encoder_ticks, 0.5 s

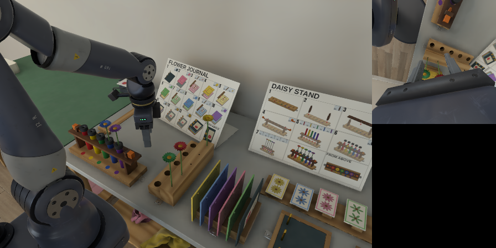R joints 6 7 112 2 60 46, 356 -24 254, 1 3 -100, 79 61 3, 54. Torso joints 548. Base. Camera -59 -439 727, 67 44 -60, 54 -84 -2
2114,2130,3324,2068,2731,2566,54,548,0,0,2048

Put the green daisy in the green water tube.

2275,2157,3309,2059,2717,2335,54,548,0,0,2048
